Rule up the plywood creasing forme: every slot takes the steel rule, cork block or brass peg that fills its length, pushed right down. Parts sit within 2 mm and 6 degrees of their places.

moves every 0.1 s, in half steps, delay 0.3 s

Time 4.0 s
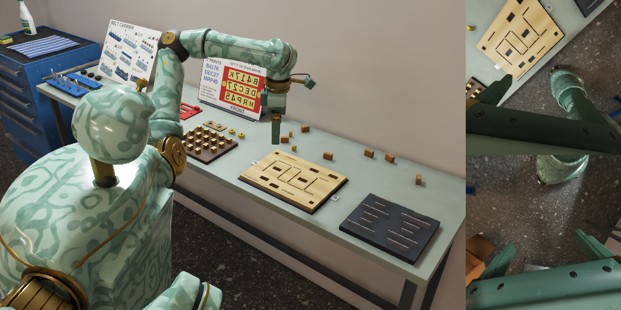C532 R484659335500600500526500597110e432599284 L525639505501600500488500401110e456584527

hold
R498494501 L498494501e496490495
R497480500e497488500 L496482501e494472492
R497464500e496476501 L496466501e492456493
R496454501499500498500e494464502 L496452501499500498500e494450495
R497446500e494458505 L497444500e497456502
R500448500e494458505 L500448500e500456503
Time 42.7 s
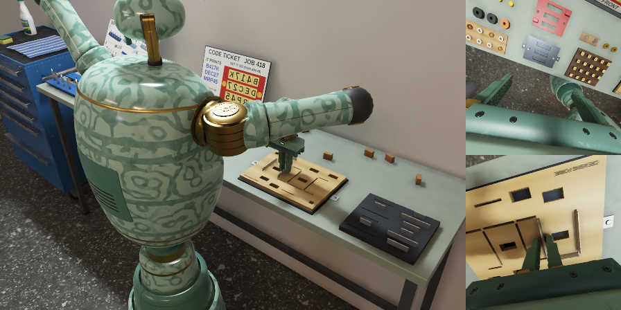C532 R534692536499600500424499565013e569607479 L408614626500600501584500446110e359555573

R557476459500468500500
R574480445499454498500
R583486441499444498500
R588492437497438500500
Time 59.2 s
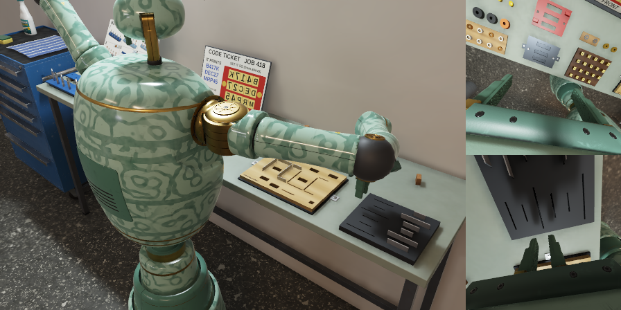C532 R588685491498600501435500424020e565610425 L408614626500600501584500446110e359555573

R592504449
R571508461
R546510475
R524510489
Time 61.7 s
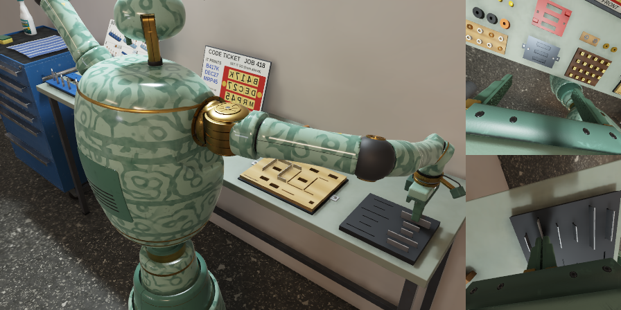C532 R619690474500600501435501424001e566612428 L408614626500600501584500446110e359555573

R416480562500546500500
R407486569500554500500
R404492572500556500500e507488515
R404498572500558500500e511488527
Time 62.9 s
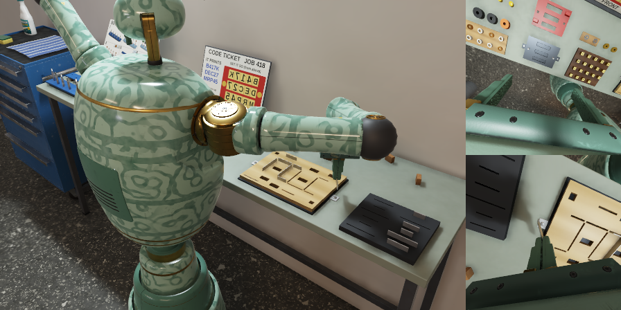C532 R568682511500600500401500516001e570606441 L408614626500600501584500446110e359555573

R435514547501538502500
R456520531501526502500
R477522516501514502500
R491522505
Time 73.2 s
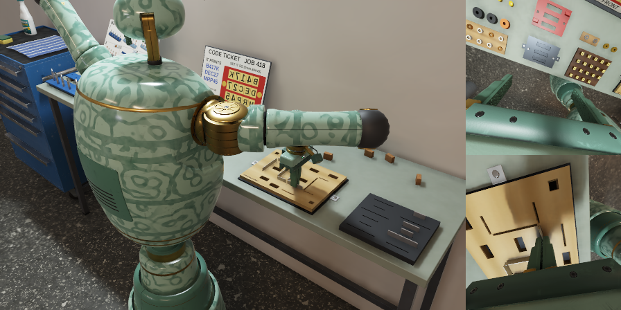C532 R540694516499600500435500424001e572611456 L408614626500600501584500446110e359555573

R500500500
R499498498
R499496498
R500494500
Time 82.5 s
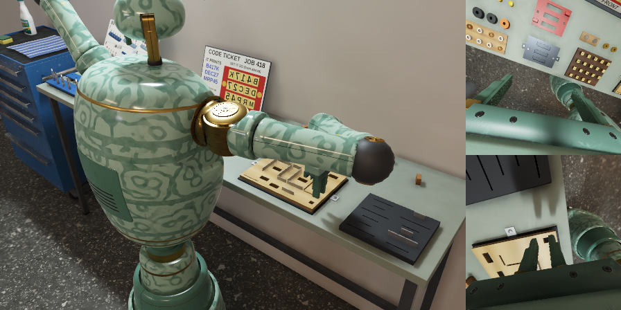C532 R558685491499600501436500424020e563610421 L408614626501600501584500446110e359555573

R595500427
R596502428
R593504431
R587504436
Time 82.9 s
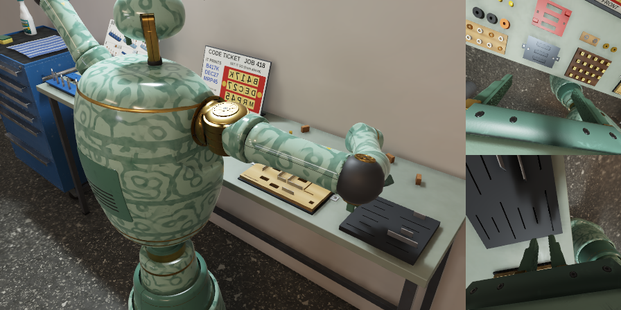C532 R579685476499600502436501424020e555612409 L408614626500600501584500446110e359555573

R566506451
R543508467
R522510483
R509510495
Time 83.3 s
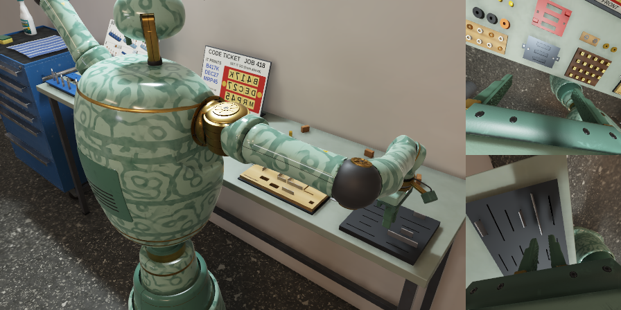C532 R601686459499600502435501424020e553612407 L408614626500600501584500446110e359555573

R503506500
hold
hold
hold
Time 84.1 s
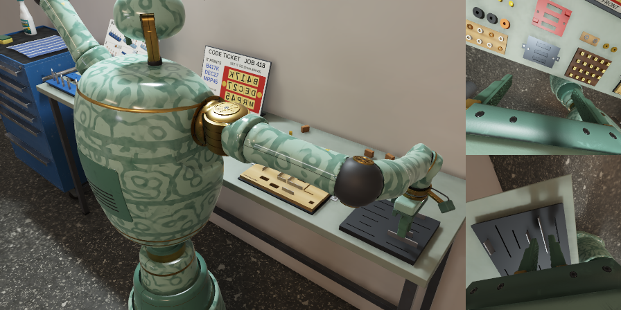C532 R605689456500600502435501424020e554612408 L408614626500600501584500446110e359555573

R500510500
R500504500500500500480
hold
hold
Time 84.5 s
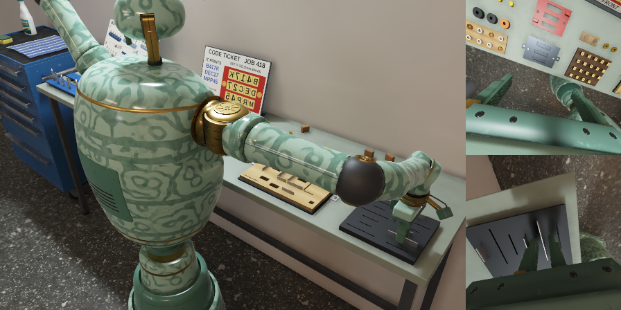C532 R605693456500600502435501424020e555612409 L408614626500600501584500446110e359555573

hold
R500496500
R500486500
R497474502
R492466509500504500500
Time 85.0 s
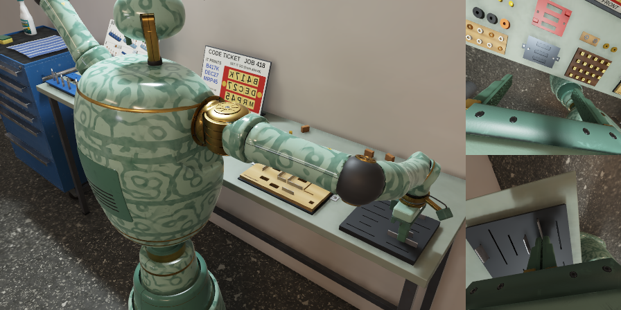C532 R605694456500600502435501424001e555612409 L408614626500600501584500446110e359555573

R483464521500510500500
R468468540500522500500
R454472558500534500500
R445480570500546500500
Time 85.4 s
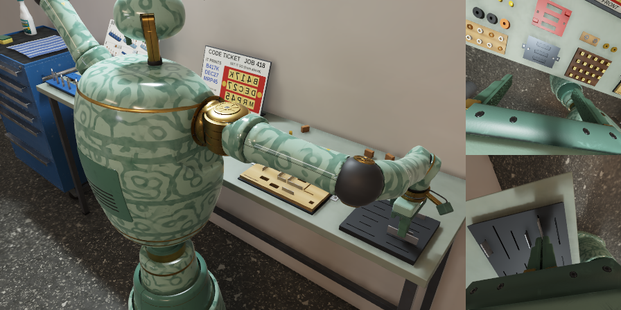C532 R604688458500600502434501425001e554612408 L408614626500600501584500446110e359555573

R440486576500554500500
R439494578500556500500
R437498579500558500500
R436500577501558502500
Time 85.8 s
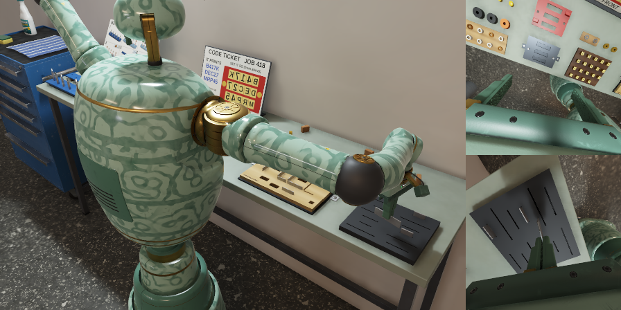C532 R593683471500600501415501447001e556611410 L408614626500600501584500446110e359555573

R436500577501558502500e532494554
R437500579501558502500
R437498579501558502500
R434500579501558502500
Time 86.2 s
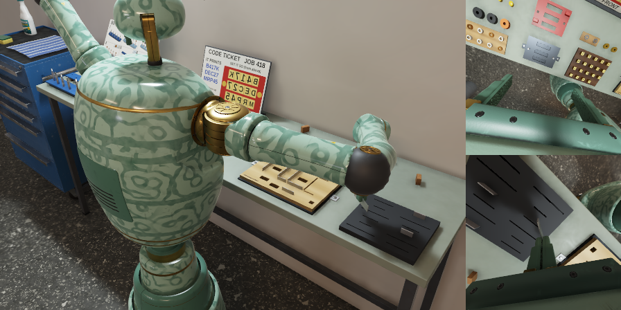C532 R579682488500600501401500488001e563611420 L408614626500600501584500446110e359555573

R437500579501558502500
R439504575501556502500
R444510568501552502500
R458514553501540502500
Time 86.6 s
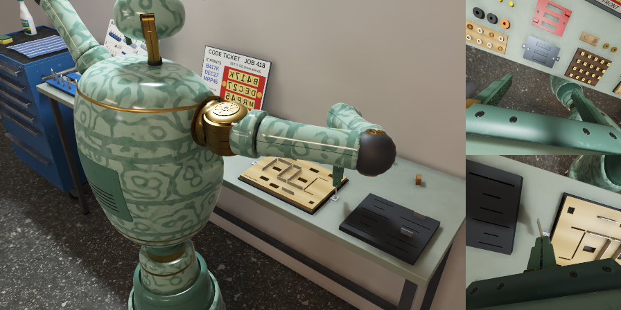C532 R565682505500600500405500531001e569610437 L408614626500600501584500446110e359555573

R471518535503526500500e504500545
R485522517503514500500
R495520504
R500512500
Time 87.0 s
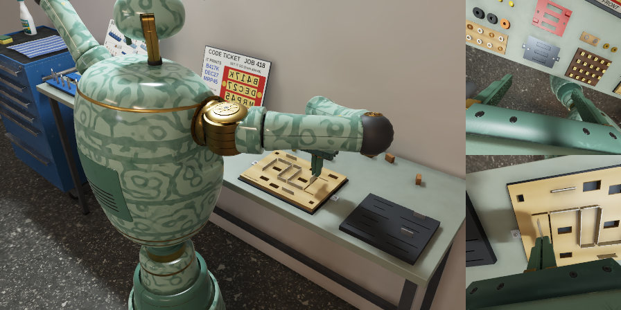C532 R555684518499600500420499560001e571610449 L408614626500600501584500446110e359555573

R500502500500500500500
hold
hold
R500500497
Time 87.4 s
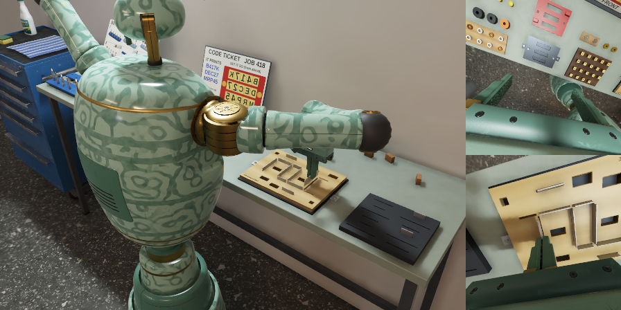C532 R553689520499600501424499565001e572611453 L408614626500600501584500446110e359555573

R502504499
R500508500
R500510500
R500510500
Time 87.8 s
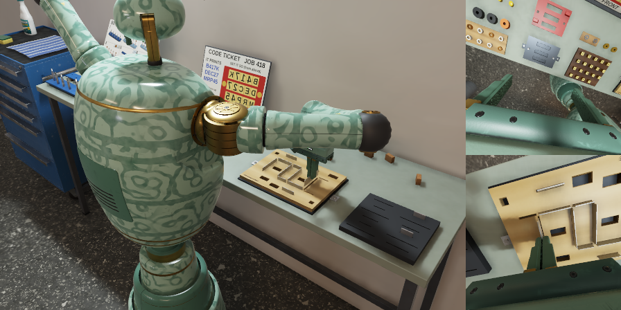C532 R554689520499600501424499565001e572611453 L408614626500600501584500446110e359555573

R500510500
R499510498
R500510497
R500510500
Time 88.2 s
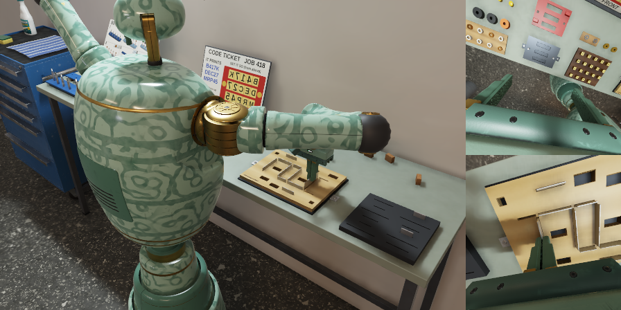C532 R554691520499600501424499565001e572612453 L408614626500600501584500446110e359555573

R500510500
R500510500
hold
hold
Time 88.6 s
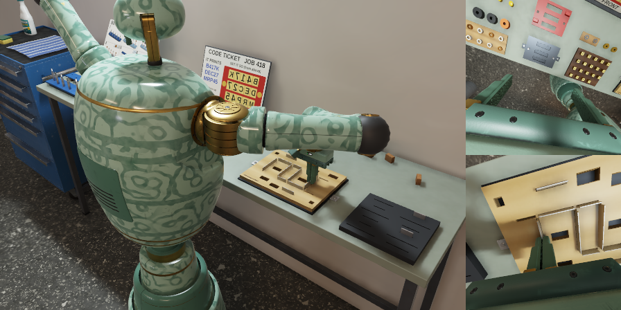C532 R554694520499600500424499565001e572613453 L408614626500600501584500446110e359555573

hold
R499500498500500500512
R499498498
hold
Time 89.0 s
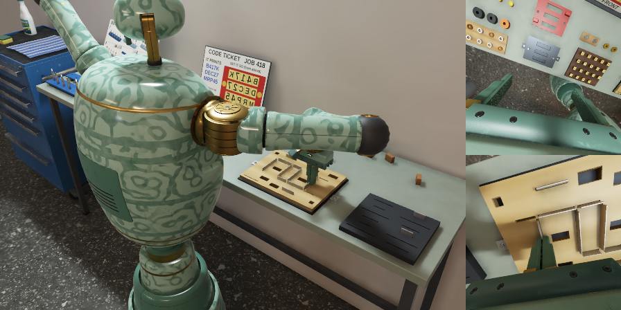C532 R554694520499600501424499565001e572613454 L408614626500600501584500446110e359555573

R500496500
R500494500
R500492500
R502486499
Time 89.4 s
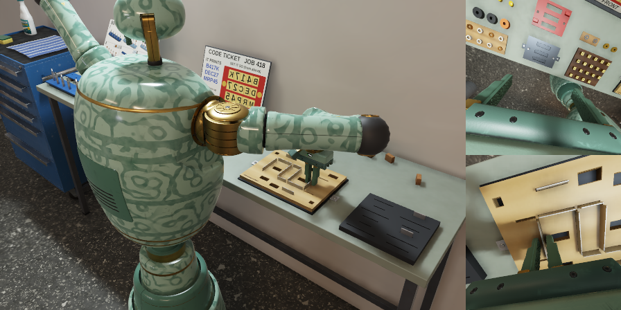C532 R553694520499600501424499565013e572613454 L408614626500600501584500446110e359555573

R505480496500498500500
R519476488500492500500
R537474476500484500507
R562476465500468500500
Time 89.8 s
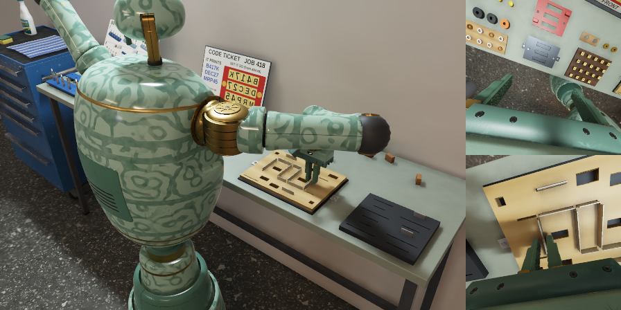C532 R554691520499600501423499564013e572612452 L408614626500600501584500446110e359555573

R582480452499454498500
R590486446499444498500
R593492443499438498500
R594496442497436500500
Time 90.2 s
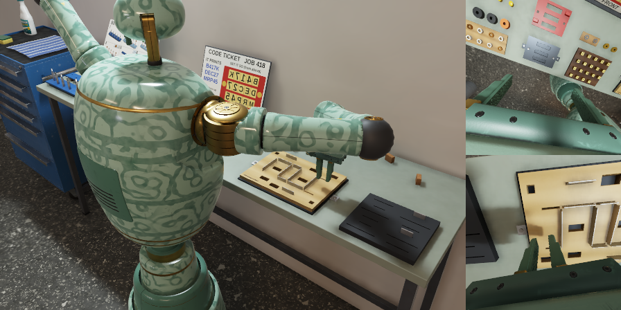C532 R567686512499600501411499545020e570611442 L408614626500600501584500446110e359555573

R597498443499436498500
R594500445500436500500
R594500445499436498500
R596500444499434498500
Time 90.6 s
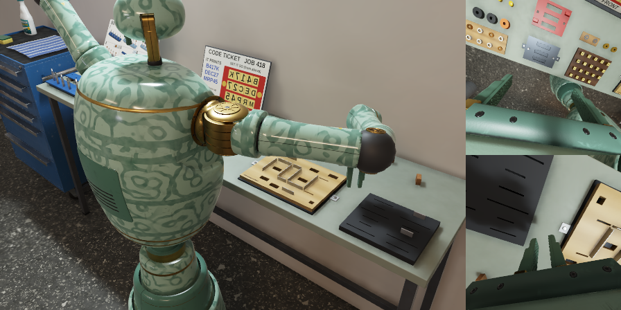C532 R585685502499600501400499505020e568611434 L408614626500600501584500446110e359555573

R594500445502434499500
R588504447502438499500e504498512
R582504452499444498500e506502521 Le497504502
R564506465499458498500e504508522
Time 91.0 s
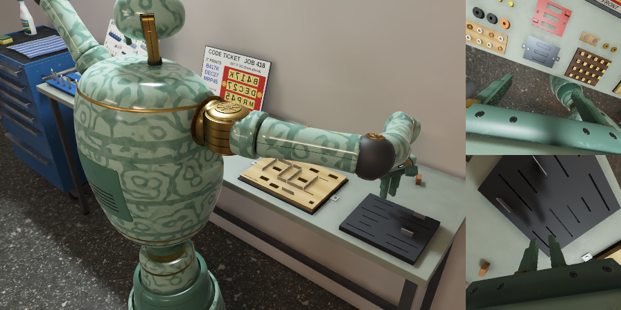C532 R609685488499600502413500451020e567613430 L408614626500600501584500446110e359555573

R543510477500470497500
R521510488500484497500
R508510497
R503506500
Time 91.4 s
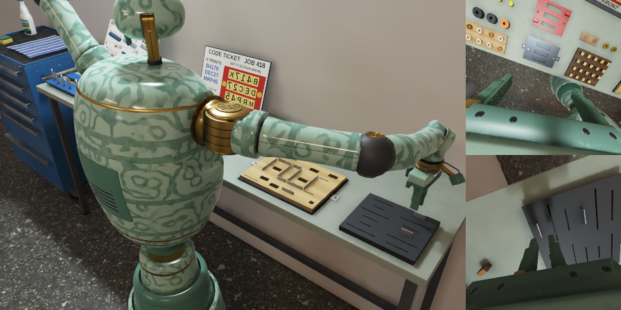C532 R623687480499600502433501425020e568614435 L408614626500600501584500446110e359555573

R500502500500500500500
hold
hold
R500512500
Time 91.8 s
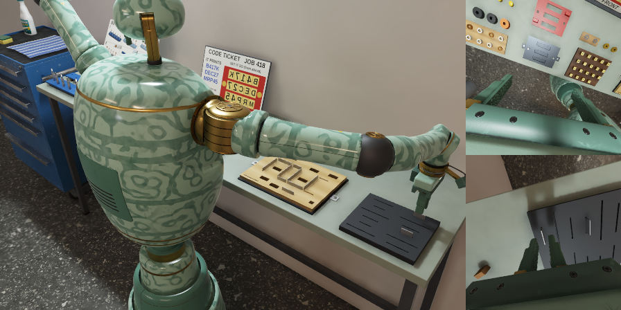C532 R624688479500600502435501424020e568615436 L408614626500600501584500446110e359555573

R500524500
R500524500
R500518500
R500510500
R499504498500500500480
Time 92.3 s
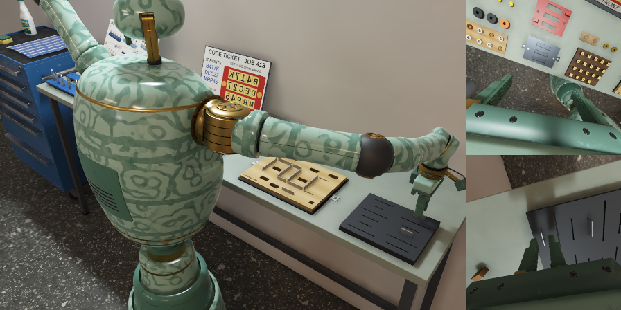C532 R624692479499600502435501424020e569617437 L408614626500600501584500446110e359555573

hold
hold
R500498500
R500496500
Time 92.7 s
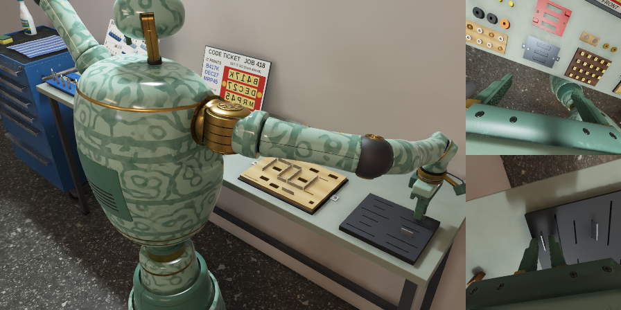C532 R624694479499600502435501424020e569617437 L408614626500600501584500446110e359555573

R498486501
R497472502
R489466509
R473464518
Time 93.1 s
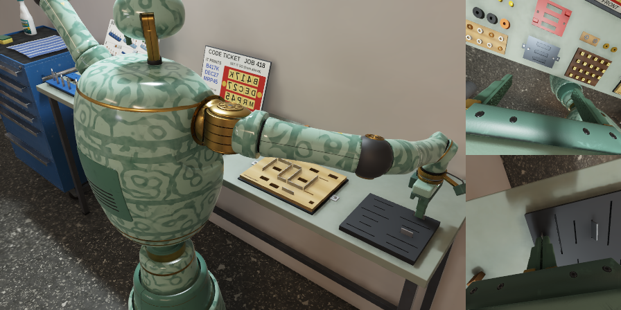C532 R624694479499600502435501424001e569617437 L408614626500600501584500446110e359555573

R449466539
R426472557
R410480570500500500500
R403488577e503488508
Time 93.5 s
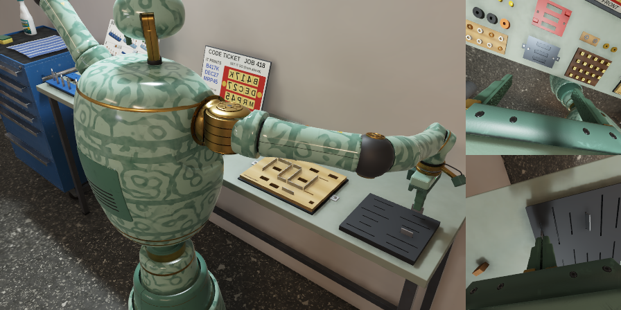C532 R620686483499600502435501424001e568614433 L408614626500600501584500446110e359555573

R400494580
R398498581
R397500579
R396502578
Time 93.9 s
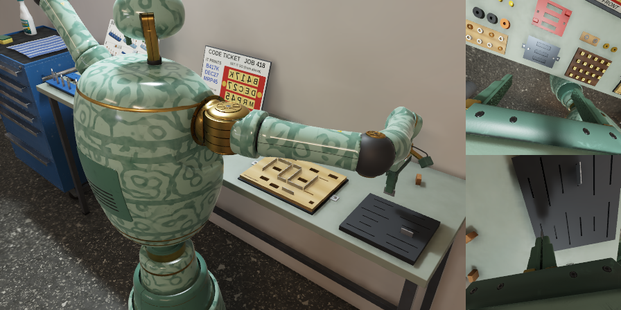C532 R600682498500600501435501424001e568612434 L408614626500600501584500446110e359555573

R403506575
R410512570e510496568
R428516553e506498556
R454518535
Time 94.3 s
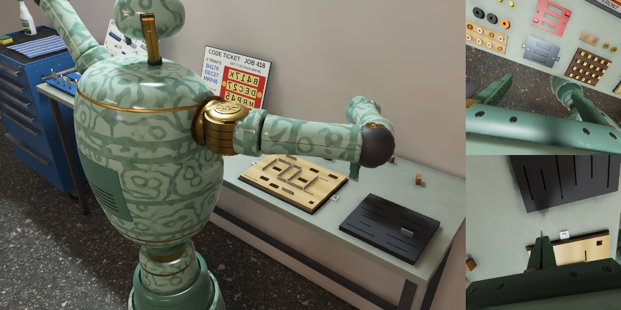C532 R578682515500600501435501424001e571612445 L408614626500600501584500446110e359555573

R475522517
R491522505
R498512501
hold
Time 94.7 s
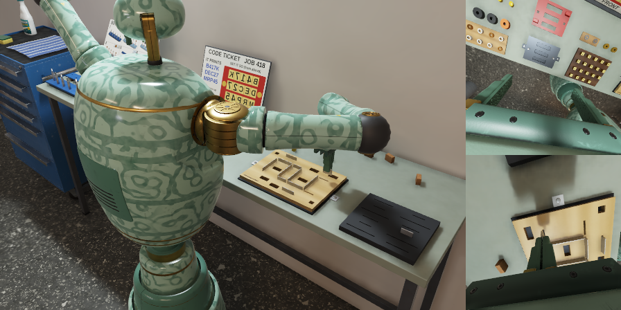C532 R565686525499600501435500424001e572613455 L408614626500600501584500446110e359555573

hold
hold
R500500497
R500504497
